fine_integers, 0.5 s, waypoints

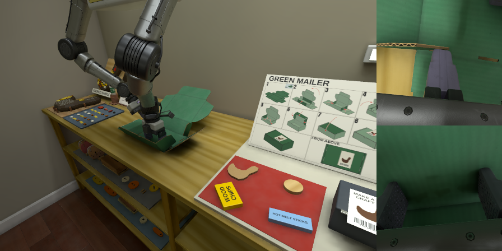R -18 -6 15, 0 0 -100, -12 -99 0, 90. L 72 134 65, 10 -54 -84, -98 12 -19, 0. Base. Camera -560 -604 478, 72 53 -45, 56 -82 -7
-1789,-648,1484,-31359,1885,-4,8957,7160,13376,6470,17795,-21187,7122,0,0,0,0

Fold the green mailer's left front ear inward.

-1756,-760,897,-31401,1814,-10,8991,2257,23222,7116,19204,-21693,3489,0,16,-15,0
